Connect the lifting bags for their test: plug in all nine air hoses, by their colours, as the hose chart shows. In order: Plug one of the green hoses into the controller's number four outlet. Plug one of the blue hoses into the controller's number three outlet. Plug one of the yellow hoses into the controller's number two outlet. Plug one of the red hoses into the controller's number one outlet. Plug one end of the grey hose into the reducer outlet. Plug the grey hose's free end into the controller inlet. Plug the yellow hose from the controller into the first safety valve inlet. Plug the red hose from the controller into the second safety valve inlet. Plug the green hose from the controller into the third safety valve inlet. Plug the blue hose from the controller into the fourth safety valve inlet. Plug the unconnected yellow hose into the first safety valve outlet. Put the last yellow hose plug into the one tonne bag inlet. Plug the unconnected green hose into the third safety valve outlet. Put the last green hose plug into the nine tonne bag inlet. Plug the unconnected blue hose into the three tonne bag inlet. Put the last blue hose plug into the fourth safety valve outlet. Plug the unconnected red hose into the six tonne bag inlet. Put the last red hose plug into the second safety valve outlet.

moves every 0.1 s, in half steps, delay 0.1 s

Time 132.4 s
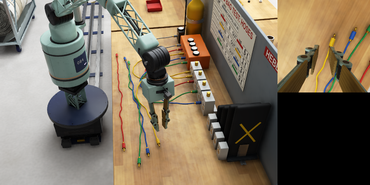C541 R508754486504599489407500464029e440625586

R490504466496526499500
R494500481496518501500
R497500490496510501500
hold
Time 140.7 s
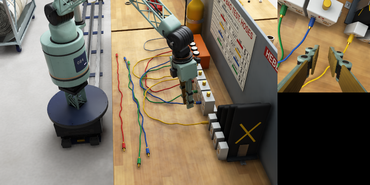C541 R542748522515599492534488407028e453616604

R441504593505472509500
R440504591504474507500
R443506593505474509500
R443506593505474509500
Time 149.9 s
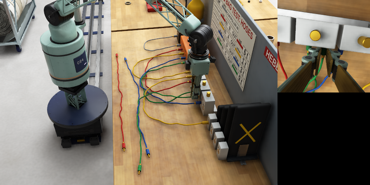C541 R556760546498600500508500400014e471629612

R524502503
hold
R511502503
R505500503
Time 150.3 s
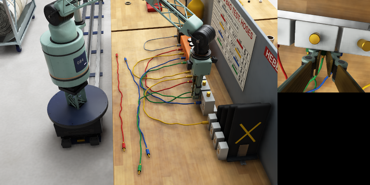C541 R557760546497600500508500400013e472631612

R497500503
R495500504
hold
hold
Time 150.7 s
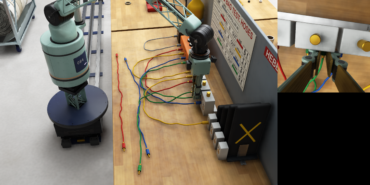C541 R558760546500600499508499400013e471629612

R497500503502498501515
hold
hold
R498498501500500500500
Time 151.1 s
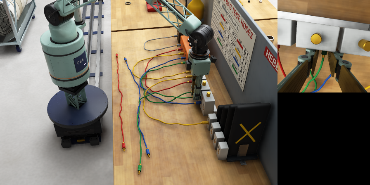C541 R558760547500600500508500400029e471629612

R485490498
R459470496
R447452485500506500500
R455444470499518498500
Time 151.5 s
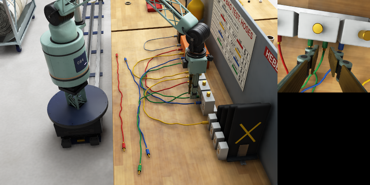C541 R552756546500600499508499400029e468625613

R468458451500528500500
R468476437500534500500
R465494427498534501500
R458502423498536499500
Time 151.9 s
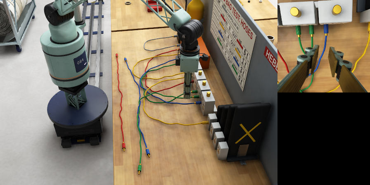C541 R544748535501600499486499401029e461619609

R453506420497536497500
R448506420497534497500
R449506421496534499500
R449506421496536499500
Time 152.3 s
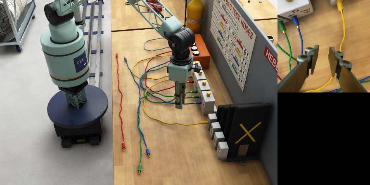C541 R533749517502600497460498408029e455622600

R450506419495536497500
R450504419495534497500
R451506421496534499500
R449508421496534499500
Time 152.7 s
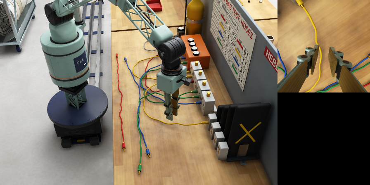C541 R522750500502600495437498423029e449626591

R449506421495536497500
R448506420495536497500
R451506421495534497500
R450508419494534500500
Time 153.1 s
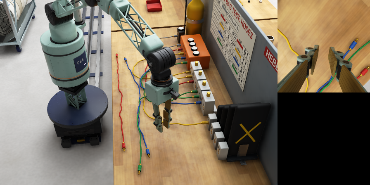C541 R510751483502600493418498443029e443632582

R449506421494534500500
R451508421495536497500
R450506419495536497500
R450506419495534497500
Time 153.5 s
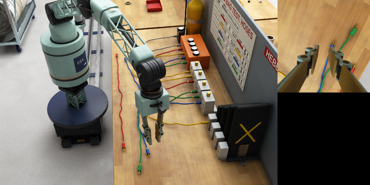C541 R499752465501600490406498467029e438642573

R451508423495534497500
R453506427494534500500
R462506438494534500500
R471506452496532499500
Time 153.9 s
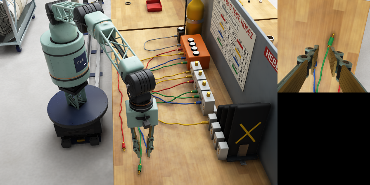C541 R488754449500599488400499493029e433655563

R482502468496526499500
R490504480496518499500
R495500491496510501500
R499500496498504501500
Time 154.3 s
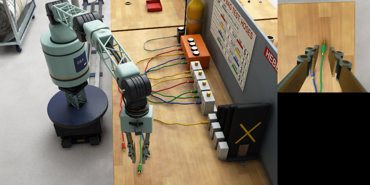C541 R484754443499599487401500510029e431665559

hold
hold
hold
R502518506
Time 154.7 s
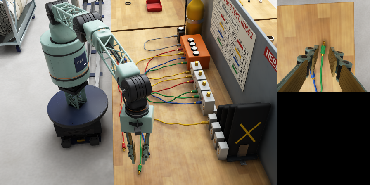C541 R485754443498599486401500511029e431665559

R501536510
R501546510
R502542506
R501536504
